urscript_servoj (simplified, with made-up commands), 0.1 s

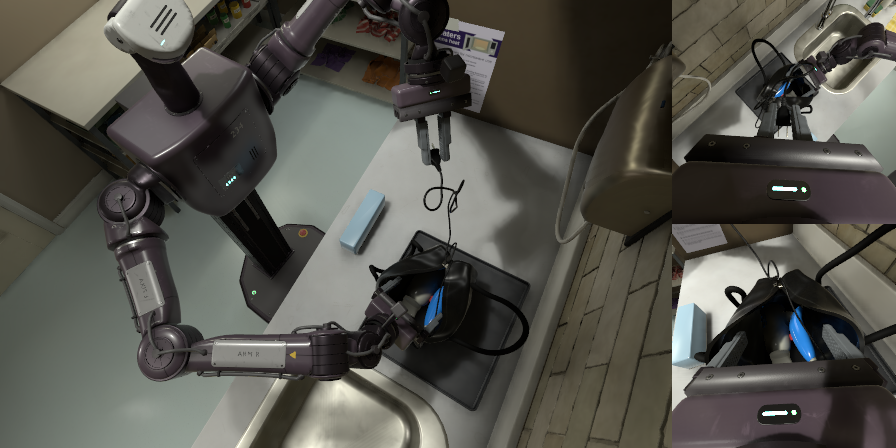R joints 77 34 -81 74 -44 26 -125, 622 4 1065, 13 83 -55, 99 -16 0, 110. L joints 146 42 -108 91 -73 36 -74, 545 147 1389, 42 -38 -82, -68 -74 -1, 20. Torso joints 802. Base. Camera 690 -219 1907, -36 29 -89, 79 60 -12
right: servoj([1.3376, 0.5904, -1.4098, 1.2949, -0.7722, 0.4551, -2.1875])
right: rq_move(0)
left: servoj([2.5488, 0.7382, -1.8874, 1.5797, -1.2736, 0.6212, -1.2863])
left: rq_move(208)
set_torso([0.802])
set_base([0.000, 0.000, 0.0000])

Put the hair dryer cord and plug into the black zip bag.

right: servoj([1.3365, 0.5914, -1.4091, 1.2965, -0.7712, 0.4544, -2.1872])
left: servoj([2.6143, 0.5770, -1.9227, 1.4353, -1.2685, 0.6859, -1.2179])
left: rq_move(233)
set_base([0.000, 0.000, 0.0002])
